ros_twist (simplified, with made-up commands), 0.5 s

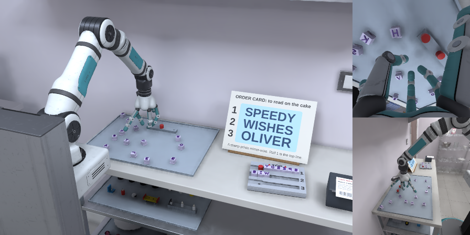R 649 -3 63, -1 -1 -100, -16 -99 1, 32, tips 0 -24 146, 113 -36 130, 14 20 146, -14 19 146, -113 -37 129. Base. Camera -716 -707 860, 83 34 -45, 37 -93 -2

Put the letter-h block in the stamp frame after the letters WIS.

twist: {linear: {x: 0.039, y: 0.126, z: -0.010}, angular: {x: -0.01, y: -0.01, z: -0.86}}
gripper: {position: 0.031}
thumb: {thumb_x: 0.000, thumb_y: 0.000, thumb_z: 0.000}
index: {index_x: 0.000, index_y: 0.000, index_z: 0.000}
middle: {middle_x: 0.000, middle_y: 0.000, middle_z: 0.000}
ring: {ring_x: 0.000, ring_y: 0.000, ring_z: 0.000}
little: {little_x: 0.000, little_y: 0.000, little_z: 0.000}
cmd_vel: {linear: {x: 0.000, y: 0.000}, angular: {z: 0.000}}
